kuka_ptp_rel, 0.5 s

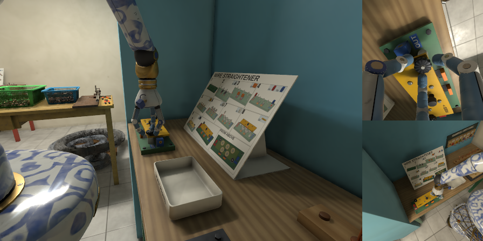R joints -41 32 6 108 -5 40 -77, 374 318 67, 0 0 -100, -59 81 0, 36, tips 0 -26 147, 23 13 147, -22 12 147. Torso joints 536. Base. Camera 289 -264 280, 31 90 -29, 95 -32 1

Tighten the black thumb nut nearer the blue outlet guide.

PTP_REL {A1 11.35, A2 1.41, A3 14.31, A4 0.22, A5 -12.17, A6 1.00, A7 -50.29}
GRIP(25.5)
SET_thumb({thumb_x 0.0, thumb_y 6.0, thumb_z -0.1})
SET_index({index_x -3.8, index_y -2.9, index_z 0.1})
SET_middle({middle_x 4.9, middle_y -2.0, middle_z 0.1})
